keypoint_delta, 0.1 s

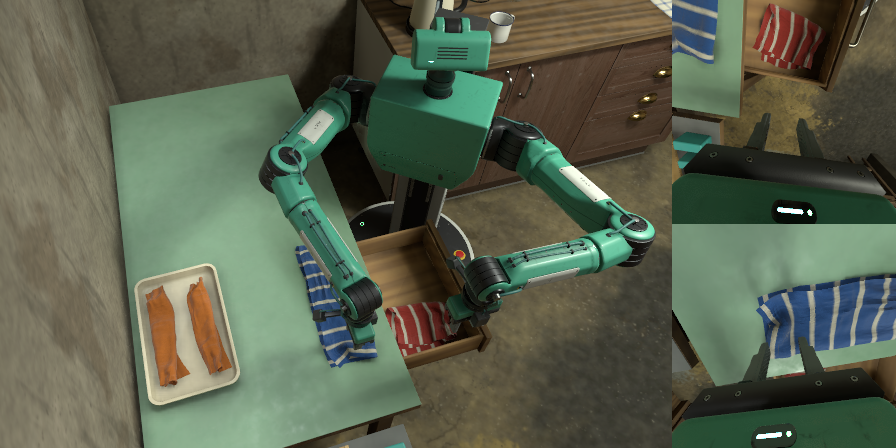R 73 1261 599, -2 100 6, -31 -6 95, 42. L 323 1168 588, -1 100 1, 95 0 31, 39. Base. Camera 2139, 2 80 60, 100 -2 0

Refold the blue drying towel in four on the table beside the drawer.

R506527484500500498500501498 L500500500499500500499500500
